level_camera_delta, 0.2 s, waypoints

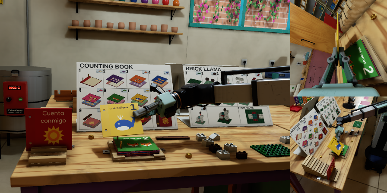R -14 227 913, -85 28 -45, -8 78 62, 2. Camera 1202, 1 17 98, 100 -5 0

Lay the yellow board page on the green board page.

R515507497478501493498
